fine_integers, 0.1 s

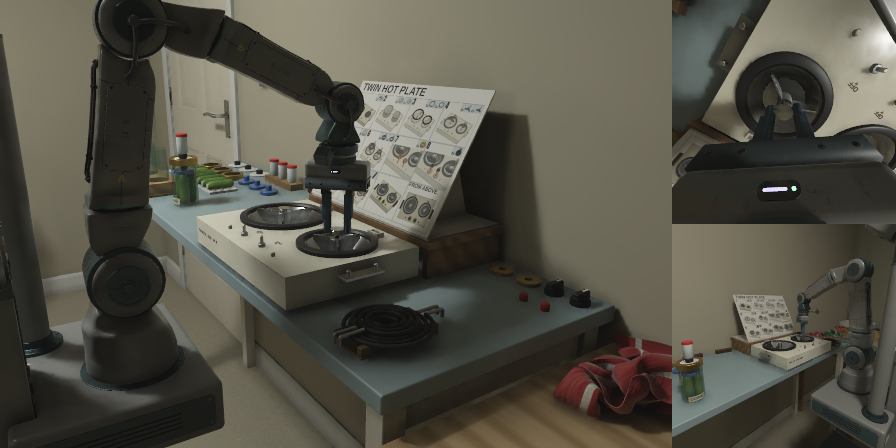R 433 -41 101, -1 0 -100, -73 68 1, 26. Base. Camera -83 -899 412, 49 82 -29, 86 -51 0
43292,-4107,10115,12427,-28734,-59,2573,0,0,0

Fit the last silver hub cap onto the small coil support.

43299,-4101,9578,12430,-28740,-56,0,1,0,1
